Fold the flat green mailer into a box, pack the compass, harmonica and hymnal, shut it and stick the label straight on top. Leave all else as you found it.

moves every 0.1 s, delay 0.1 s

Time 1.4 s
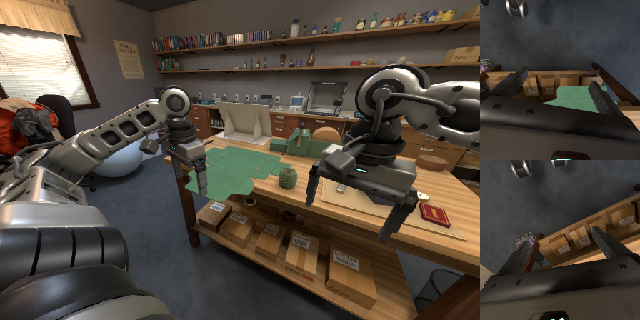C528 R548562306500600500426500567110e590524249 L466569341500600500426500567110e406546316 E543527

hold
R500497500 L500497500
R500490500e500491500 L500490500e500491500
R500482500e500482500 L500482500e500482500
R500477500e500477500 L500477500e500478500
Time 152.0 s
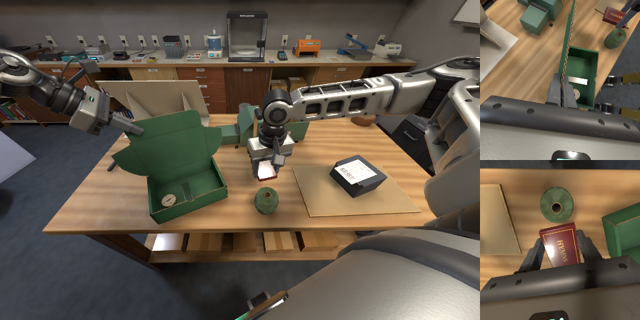C547 R517600329500600499404500473057e591532318 L433569340556576533543508410002e390527251 E476546

R438501505501493501500e441502522
R439501507501493501500e441502516
R439501508500493501500e440503510
R440503508500494501500e442505505
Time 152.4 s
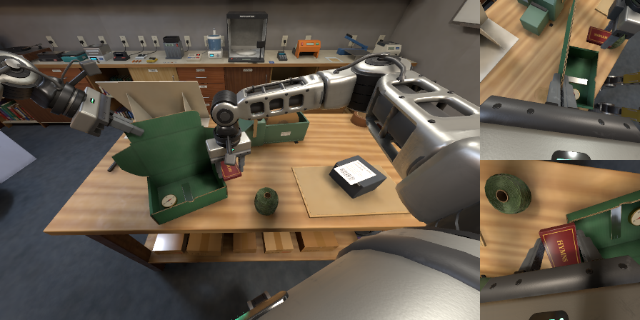C547 R487601331501600499407500463057e557533329 L433569340555576533543508410002e390527251 E476546

R449514505501495501500e450510500
R462526501501495501500e462516497
R481537498e478518497
R496542495
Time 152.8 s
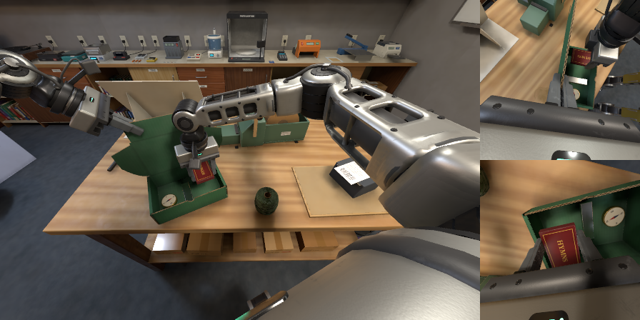C547 R470611331500600500410500457057e540539328 L433569340555576533543508410002e390527251 E476546

R504543494
R504539495
R503530496
R501519499
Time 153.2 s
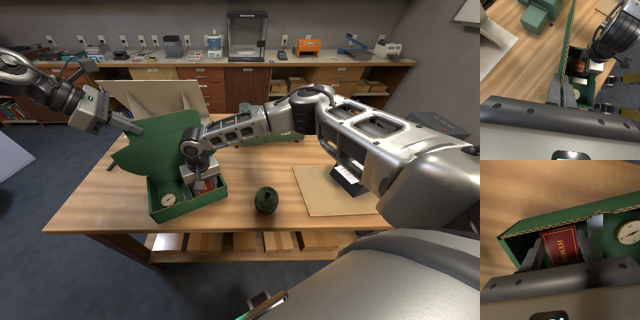C547 R471626329500600500410500457057e539546327 L432568340555576533543508410002e390527251 E476546

R501509500
hold
hold
hold
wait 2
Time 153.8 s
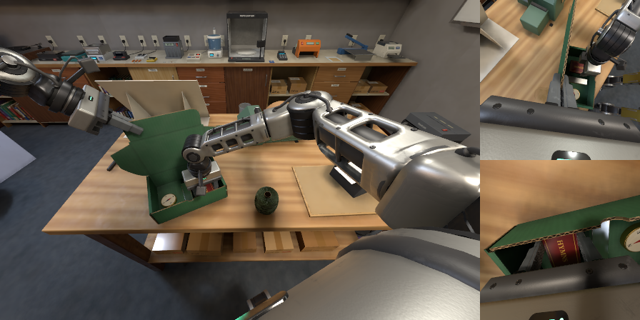C547 R471630329500600500410500457057e538549327 L432568340555576533543508410002e390527251 E476546

hold
R501500500500500500513
hold
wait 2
R500489500
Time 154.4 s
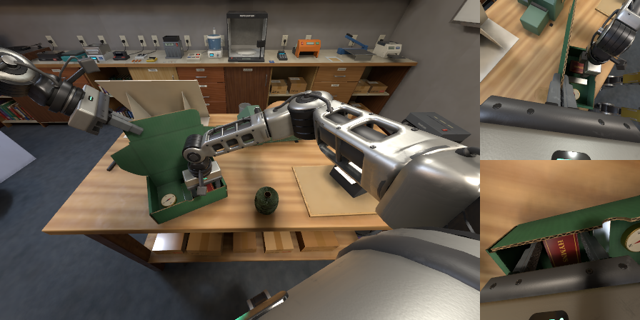C547 R471630329500600500410500457070e539549327 L432568340555576533543508410002e390527251 E476546

R499469500
R500455501e506473505
R500451501
R503452503500496500497
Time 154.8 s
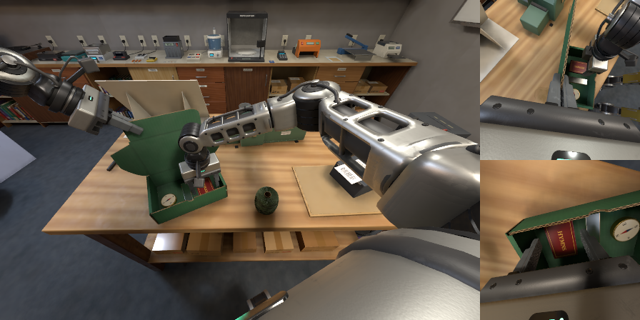C547 R471618329499600500410499457070e541542328 L432568340555576533543508410002e390527251 E476546

R506453507499491502500
R512457513499485504493
R518462520499478506500
R520466523500474507493 L501501497507500504500
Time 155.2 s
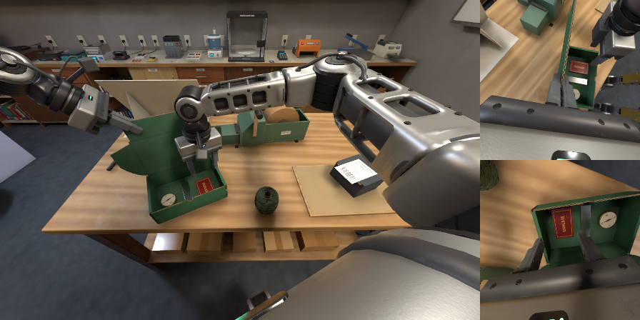C547 R474597332496600499416496445061e548532329 L433568340555576533543508410002e390526251 E476546

R520469523500473507500e528489498 L503503491519500509500
R518472521500474507495 L505504487526499513500
R514477520501476507500 L505505487526500513500
R511483520501477507500 L504506490524500512500e489494474
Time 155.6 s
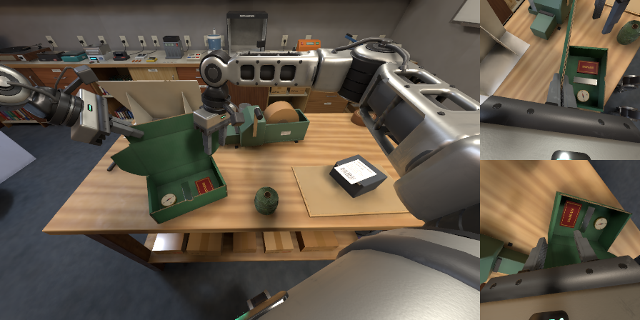C547 R482584342486599496445488417049e561529329 L434569337547572551541533415002e384526242 E476546

R509485519501479507500 L503505492523500511500e493492480
R506489517502481507500 L504505493520501510500e494502485
R502493515502483507500 L505505493518501508500e493519486
R501495514502484507497 L504504494517500508500e493534487
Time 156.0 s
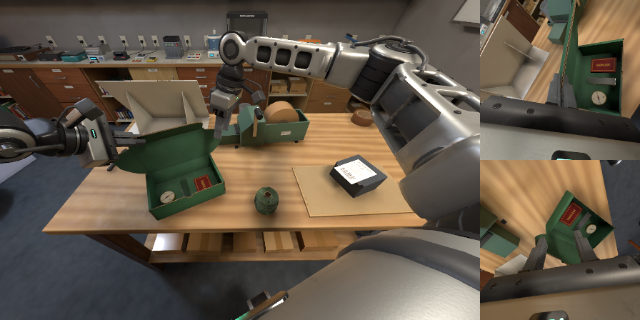C547 R487577350477597492475486404049e566529328 L436571333536558573533565432002e380525232 E476546

R501495513502486507500e501501500 L503503495516500508500e495539486
R500497511502489506500e501502500 L502502496514500506500
R500499508501491504500 L501502498512500505500
R499499507501491504500 L501501498510500505500
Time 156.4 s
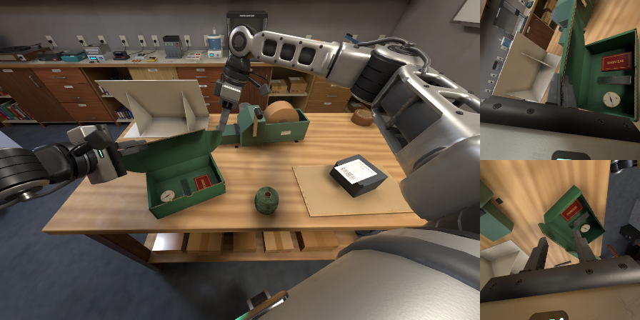C547 R487574355469594488498487401046e567530328 L437573330531544584525582448002e378538226 E476546

R499499507501492504500 L500502498510500504500
R499499507502492504500 L502502498510500504500e503529491
R499500507502492504500 L503502498510500504500e506540488
R498500507501492505500 L503502497510501504500e511549484
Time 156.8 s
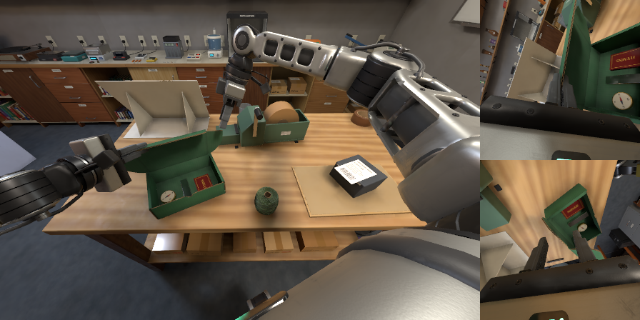C547 R486574359465593486511489401046e566531328 L438574329528534590519590460002e379548223 E476546

R498499508501492505500 L502502498511501504500e518556482
R499499508502491505500 L501503498512500505500e525558480
R499499508502490505500 L500503498512499505500e530555480
R499499509501490505500 L500503497512499505500e531548481
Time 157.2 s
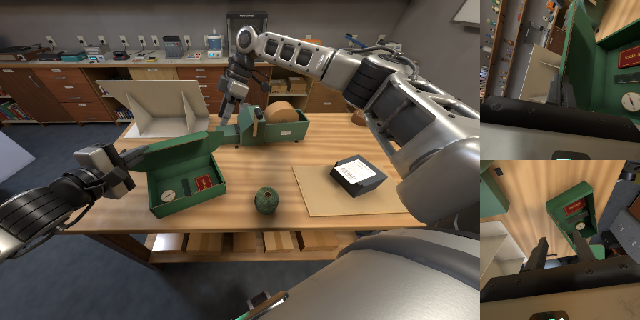C547 R486574362461590483525492403046e565533328 L439575328527522594512596474002e386570216 E476546

R498499509501490505500 L500504497512499505500e531540483
R498499508502490505500 L500504498512500505500e529532484
R499499507502492504500 L501504497515500506500e532530483
R499500504 L502507495524500511500e537530480
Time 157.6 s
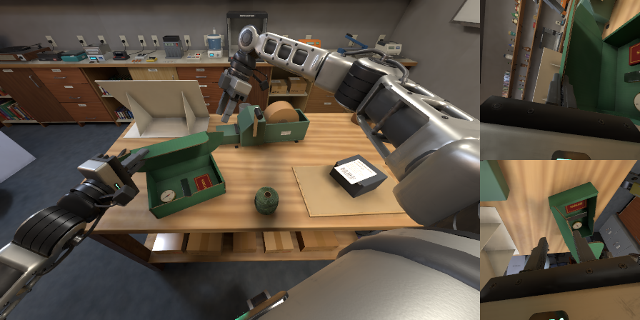C547 R485573366457587478540497408046e561534329 L439576327525508596504599491002e398587208 E476546

R499500501500499501500 L503510494532500514500
R500500500 L502511495535499515500
L502508496525499511511e506505505
L498498500499499499500e493496501
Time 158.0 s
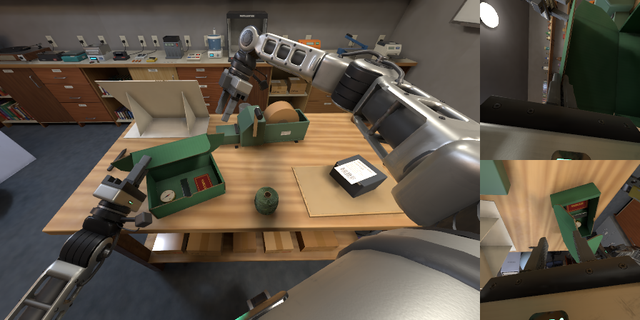C547 R485573367456587477544498410046e560535329 L440580325527473592484593532002e411597203 E476546

L495490503478500489523
L497490502469501486500e508504498
L497489500468501485508e515510507
L494485496468501485500e505504517
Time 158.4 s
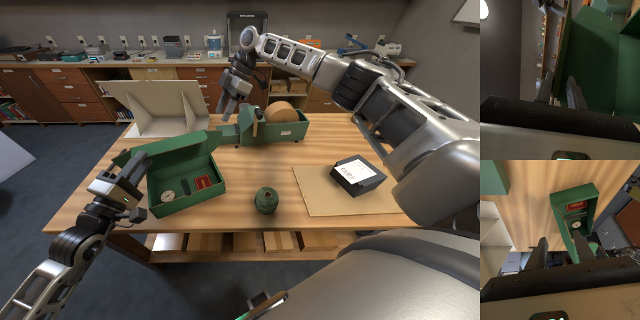C547 R485573367456587477543498410046e560535329 L438577325525489596494599512025e411597203 E476546

L487482492468500486506e489493527
L482482490468499486500e475482533
L479486493467499487500e470473538
R500500500 L477494500466498488500e472469542
